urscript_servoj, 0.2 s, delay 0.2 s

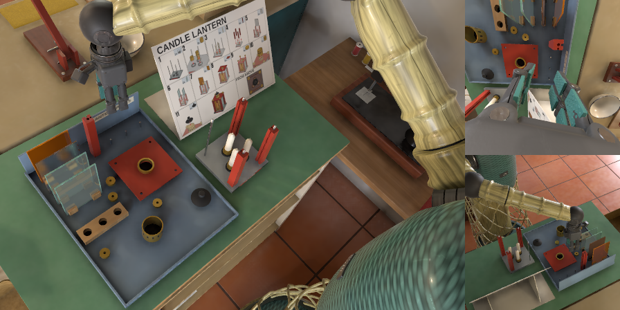R joints 119 15 51 80 -54 -69 -17, 852 -10 251, -1 0 -100, 90 -43 -1, 39. Torso joints 724. Base. Camera 356 394 1056, 19 -50 -85, -79 -59 17
servoj([2.0739, 0.2611, 0.8910, 1.3921, -0.9484, -1.2044, -0.2915])
rq_move(167)
set_torso([0.724])
set_base([0.000, 0.000, 0.0000])

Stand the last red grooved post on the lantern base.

servoj([1.9800, 0.1583, 0.9422, 1.2054, -0.9671, -1.2447, -0.5593])
set_torso([0.725])
set_base([0.000, 0.000, 0.0004])
